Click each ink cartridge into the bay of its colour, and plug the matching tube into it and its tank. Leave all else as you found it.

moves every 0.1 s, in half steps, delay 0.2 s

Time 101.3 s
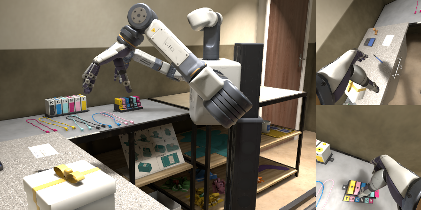C513 R434569724487599495460500592072t515488623i515605624m506544574r490541566l479539560e527555710 L456538461500600500600500496096t515512623i521394624m504394625r487393622l472396602e536544432

B534530478
B527525483
B521518487
B514512491
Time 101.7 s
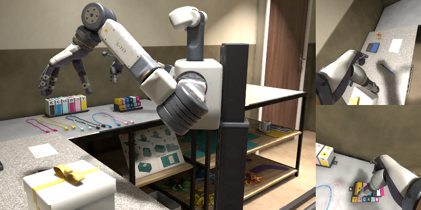C513 R428569720487599496466500594072t515488623i515605624m506544574r490541566l479539560e520555700 L433538455500600500599500490096t515512623i521394624m504394625r487393622l472396602e511544422

B505506496
hold
hold
hold
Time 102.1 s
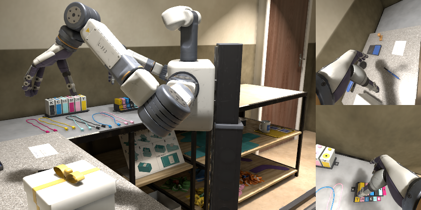C513 R427568719487599496468500595072t515488623i515605624m506544574r490541566l479539560e518555697 L428538454500600500599500488096t515512623i521394624m504394625r487393622l472396602e505544419

hold
hold
hold
hold
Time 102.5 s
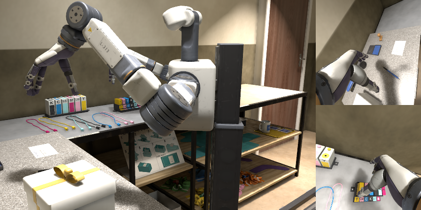C513 R427569719487599496468500595072t515488623i515605624m506544574r490541566l479539560e518555698 L428538455500600500599500488096t515512623i521394624m504394625r487393622l472396602e505544419

hold
hold
R493494484499488502500t500503501i500497501
R481488464498474503500t500511501i500489501
